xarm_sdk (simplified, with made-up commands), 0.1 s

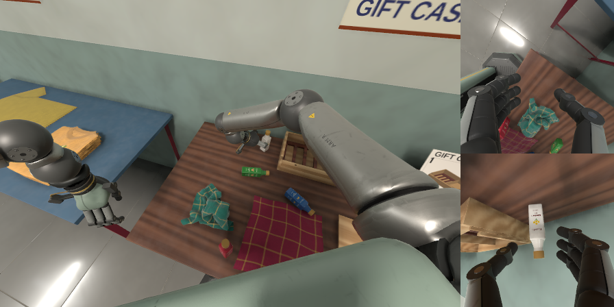R 689 -288 923, 38 -66 -65, 87 50 1, 65, tips 0 -42 144, 23 40 147, 0 41 147, -23 41 147. L 410 303 1014, -1 0 -100, 100 -1 -1, 56, tips 0 38 145, 23 -36 146, 0 -36 146, -23 -36 146. Base. Head -12 50. Camera 131 -14 1535, 63 -14 -77, -21 -98 0
right.set_servo_cartesian([689.2, -288.2, 922.9, 178.9, 49.7, 118.8])
right.set_gripper_position(441)
right.move_thumb(0.0, -42.5, 144.5)
right.move_index(23.0, 40.3, 146.7)
right.move_middle(0.0, 40.7, 146.6)
right.move_ring(-23.0, 40.7, 146.5)
left.set_servo_cartesian([409.8, 302.8, 1014.3, -179.7, -0.1, 89.4])
left.set_gripper_position(376)
left.move_thumb(0.0, 37.9, 145.1)
left.move_index(23.0, -35.6, 146.4)
left.move_middle(0.0, -35.6, 146.4)
left.move_ring(-23.0, -35.6, 146.4)
base.move(0.0, 0.0, 0.0)
head.move(-12.1, 49.9)

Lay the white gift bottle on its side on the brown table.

right.set_servo_cartesian([692.2, -293.6, 917.2, 179.0, 49.8, 119.4])
right.set_gripper_position(448)
right.move_thumb(0.0, -42.9, 144.5)
right.move_index(23.0, 40.5, 146.7)
right.move_middle(0.0, 41.3, 146.5)
right.move_ring(-23.0, 41.2, 146.5)
left.set_servo_cartesian([410.0, 302.6, 1014.4, -179.7, -0.1, 89.4])
left.set_gripper_position(373)
left.move_thumb(0.0, 38.0, 145.2)
left.move_index(23.0, -35.9, 146.5)
left.move_middle(0.0, -35.9, 146.5)
left.move_ring(-23.0, -35.9, 146.5)
base.move(0.2, 0.1, 0.0)
